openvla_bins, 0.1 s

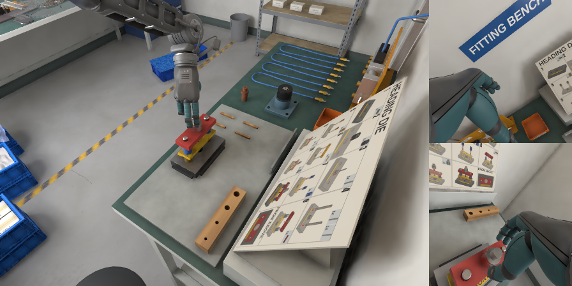R -57 -78 719, 3 68 73, -3 73 -68, 53, tips 15 13 125, 24 80 125, 6 81 126, -10 40 66. L 325 -402 573, 3 67 74, -83 -39 39, 96, tips 15 12 123, 21 -106 124, 4 -106 125, -13 -107 122. Camera 658, -3 -67 -74

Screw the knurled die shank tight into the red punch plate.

120 124 124 128 115 115 140 128 128 128 128 128 128 128 128 128 128 128 128 128 128 128 128 128 128 255 128 128 128 128 128 128 128 128 128 128 128 128
